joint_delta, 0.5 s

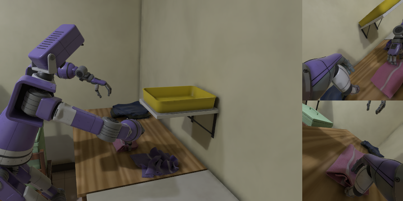R joints 93 19 -95 65 120 -41 -68, 523 54 22, 1 16 -99, -1 99 16, 52, tips 15 13 124, 21 80 125, 4 80 125, -12 81 122. L joints 103 106 -76 131 79 -38 19, 428 350 282, 26 -6 -96, -93 24 -26, 42, tips 15 -18 124, 21 -76 125, 4 -76 125, -13 -77 122. Torso joints 426. Base. Camera 184 -1165 731, 35 89 -30, 93 -36 4

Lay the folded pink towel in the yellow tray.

R493496503491499500493501t499500501i500500500m499501501r500500500 L500499500499500500500500t500499500i500500500m500500500r500500500 B500500500
